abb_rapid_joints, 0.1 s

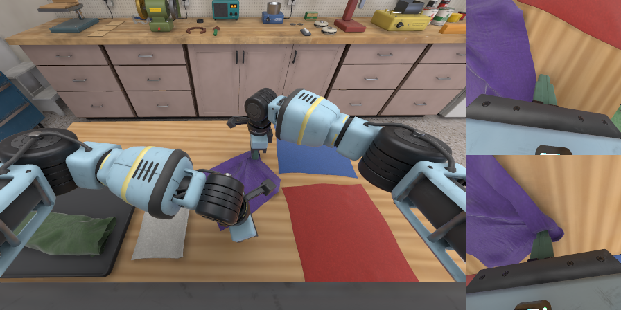R joints 99 13 -86 63 78 -87 -39, 590 -81 875, 0 -1 -100, 100 -1 0, 0. L joints 100 17 -99 121 58 -71 32, 355 -43 882, 19 -31 -93, -96 -25 -11, 0. Torso joints 446. Base. Head 0 49. Camera 168 0 1357, 66 0 -75, 0 -100 0
T_ROB_R: MoveAbsJ [99.2,12.6,-85.7,63.2,77.9,-86.5,-38.9], vmax, fine, tool0;
T_ROB_R: g_MoveTo 0.0;
T_ROB_L: MoveAbsJ [100.3,17.3,-99.5,121.2,57.5,-71.0,32.5], vmax, fine, tool0;
T_ROB_L: g_MoveTo 0.0;
Set_torso [446.2];
Set_base [0.0,0.0,0.0];
Set_head [-0.1,48.7];

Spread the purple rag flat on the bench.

T_ROB_R: MoveAbsJ [99.1,12.6,-85.7,63.2,77.9,-86.4,-38.9], vmax, fine, tool0;
T_ROB_L: MoveAbsJ [101.9,16.9,-96.8,116.5,67.0,-69.7,25.2], vmax, fine, tool0;
T_ROB_L: g_MoveTo 0.3;
Set_base [0.0,0.2,0.0];
